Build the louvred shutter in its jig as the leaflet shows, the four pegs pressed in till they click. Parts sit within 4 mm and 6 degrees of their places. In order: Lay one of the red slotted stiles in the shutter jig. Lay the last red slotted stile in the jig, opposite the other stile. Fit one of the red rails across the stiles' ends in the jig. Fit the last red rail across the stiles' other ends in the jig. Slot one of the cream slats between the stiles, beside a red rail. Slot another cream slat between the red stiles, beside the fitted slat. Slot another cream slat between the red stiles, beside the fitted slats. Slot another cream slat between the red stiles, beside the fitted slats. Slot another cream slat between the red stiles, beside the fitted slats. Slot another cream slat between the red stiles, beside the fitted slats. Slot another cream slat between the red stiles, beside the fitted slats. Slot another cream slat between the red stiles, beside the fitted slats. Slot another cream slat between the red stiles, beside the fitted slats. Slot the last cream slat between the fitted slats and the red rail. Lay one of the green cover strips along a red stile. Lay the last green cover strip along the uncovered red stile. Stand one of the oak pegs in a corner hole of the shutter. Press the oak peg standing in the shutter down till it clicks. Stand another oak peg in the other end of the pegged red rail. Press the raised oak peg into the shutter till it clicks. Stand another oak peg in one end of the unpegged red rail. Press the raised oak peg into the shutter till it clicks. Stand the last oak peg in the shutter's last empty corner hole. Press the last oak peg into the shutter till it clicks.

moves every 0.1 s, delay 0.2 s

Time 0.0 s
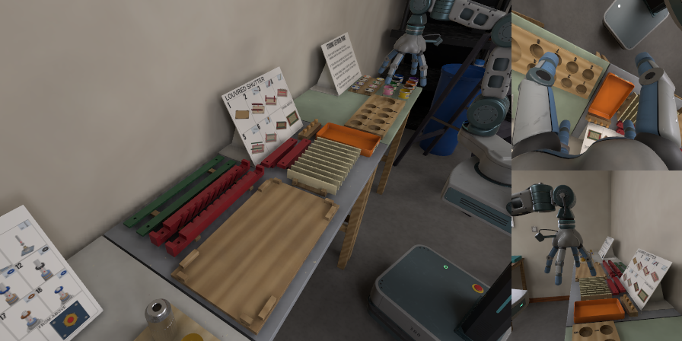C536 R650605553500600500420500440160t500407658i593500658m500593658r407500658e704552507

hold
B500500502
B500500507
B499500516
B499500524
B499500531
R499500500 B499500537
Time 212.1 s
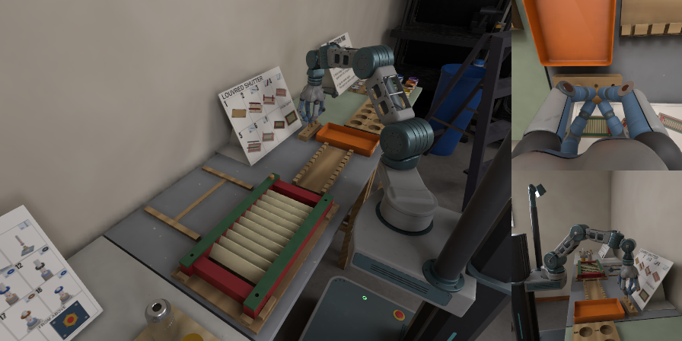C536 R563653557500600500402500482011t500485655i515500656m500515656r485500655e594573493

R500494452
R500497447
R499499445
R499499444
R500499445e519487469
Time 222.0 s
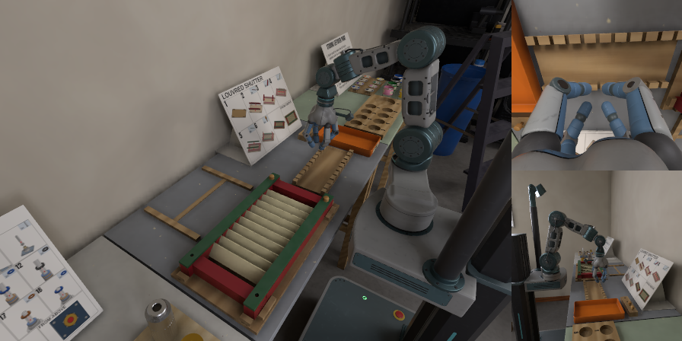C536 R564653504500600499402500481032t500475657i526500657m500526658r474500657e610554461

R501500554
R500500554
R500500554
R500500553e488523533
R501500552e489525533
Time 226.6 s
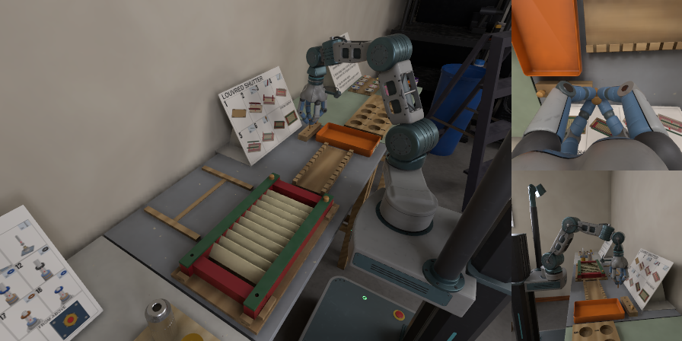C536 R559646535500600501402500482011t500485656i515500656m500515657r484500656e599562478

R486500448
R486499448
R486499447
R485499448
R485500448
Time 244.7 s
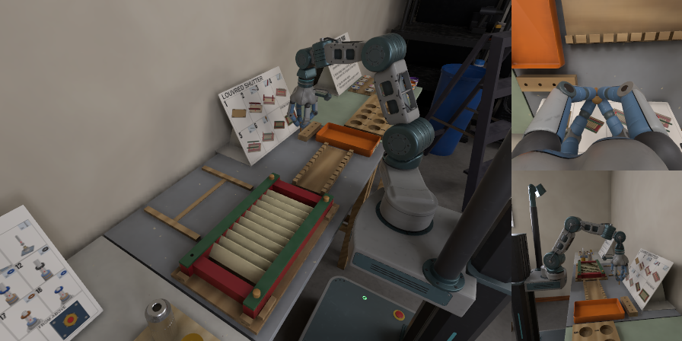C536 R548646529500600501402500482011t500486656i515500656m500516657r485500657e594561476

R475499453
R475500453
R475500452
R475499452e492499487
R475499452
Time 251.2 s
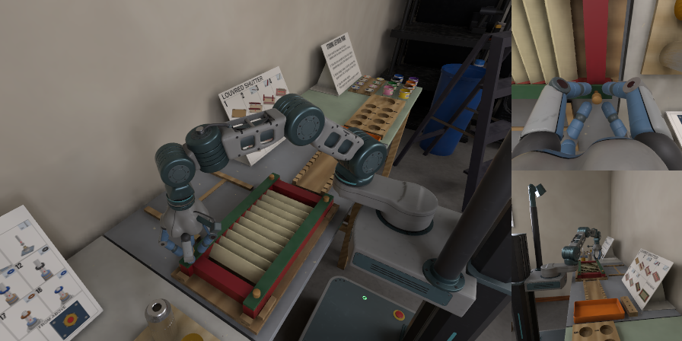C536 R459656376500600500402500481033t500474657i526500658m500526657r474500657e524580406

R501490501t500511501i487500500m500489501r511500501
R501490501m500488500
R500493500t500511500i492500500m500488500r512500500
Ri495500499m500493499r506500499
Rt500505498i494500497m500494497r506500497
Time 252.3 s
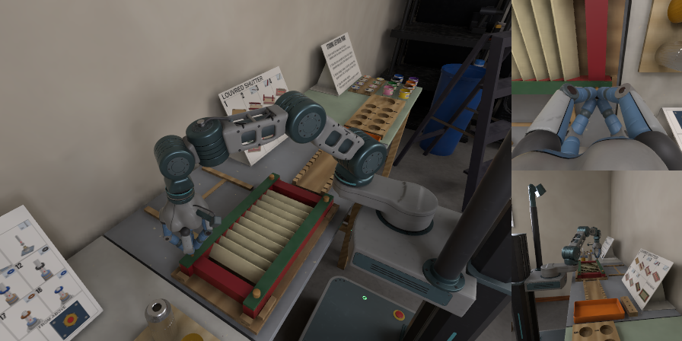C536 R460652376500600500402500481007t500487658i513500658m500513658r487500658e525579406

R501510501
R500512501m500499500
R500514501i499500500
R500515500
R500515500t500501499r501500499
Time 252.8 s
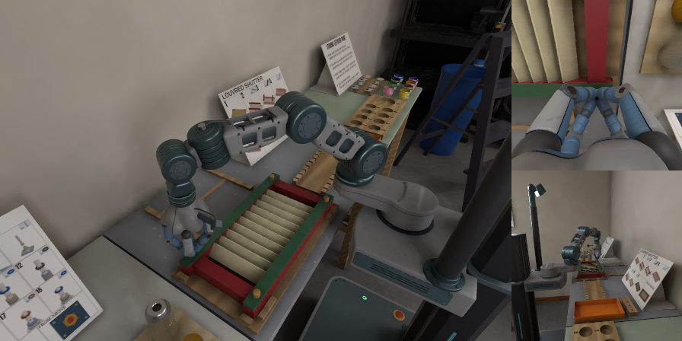C536 R460654376499600500402499481007t500487658i513500658m500513658r487500658e525579406

R500513500
Ri499500499
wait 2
R500508501i499500500r502500500
R500504501
R501493501
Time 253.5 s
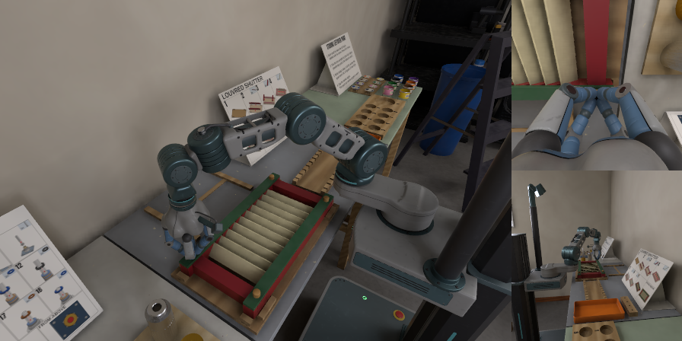C536 R460657376499600500402499481006t500487657i513500657m500512657r487500657e525580406

R502480502t500494500i506500500m500507500r495500500
R507466504t500482500i519500500m500519499r482500500e509489506
R514458508t500472500i529500500m500530499r470500500e514485510
R521460513t500470500i536500500m500536500r465500500
R527465516t500468501i538500500m500538500r461500500
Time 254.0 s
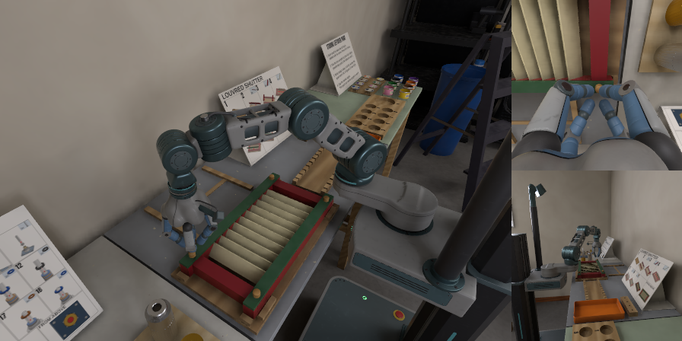C536 R462646377500600500402500481029t500476657i523500658m500524657r478500658e527577407

R528470517t500461500i539500500m500539500r460500500
R527475516t500459499i540500499m500539499r459500499
R521481512t500471499i529500499m500529499r470500499
R515486509i518500499m500518499r482500499
R509492505t500494500i508500499r492500499
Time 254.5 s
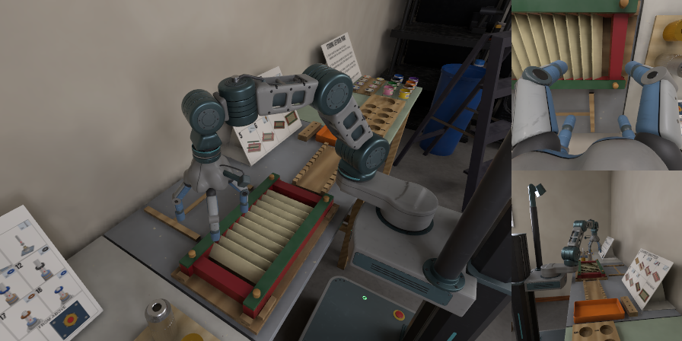C536 R476630385499600500402499481145t500417658i581500659m500581658r419500659e540566416

R504497503t500497500
R501499501
hold
hold
hold
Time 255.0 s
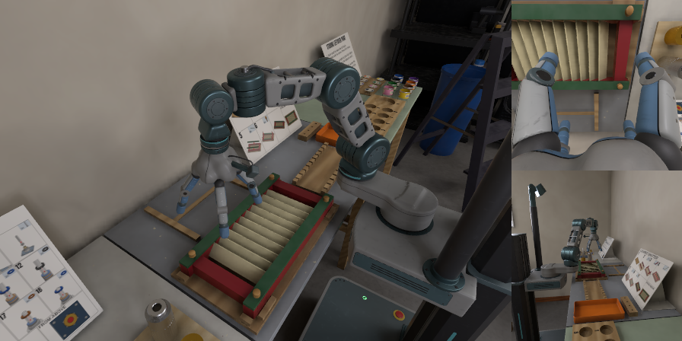C536 R479627387500600500402500481160t500407658i593500657m500593657r406500658e544563419

hold
hold
hold
hold
hold
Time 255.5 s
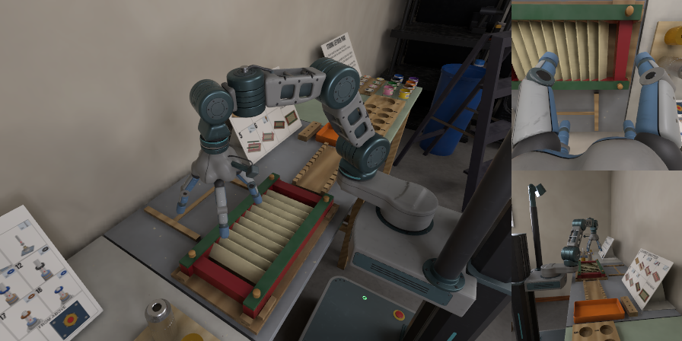C536 R479627387500600500402500481160t500407658i593500657m500593657r406500658e544563418

hold
hold
hold
hold
hold
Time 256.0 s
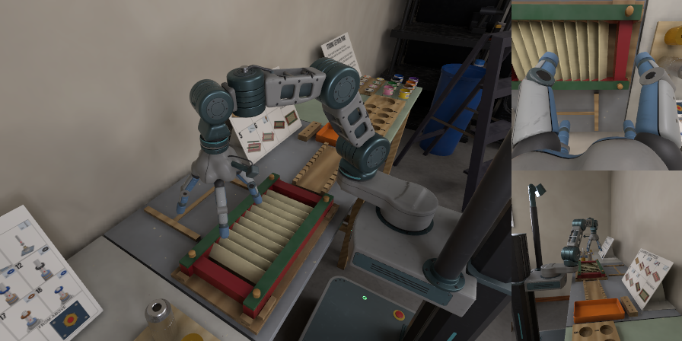C536 R479627387500600500402500481160t500407658i593500657m500593657r406500658e544563418

done
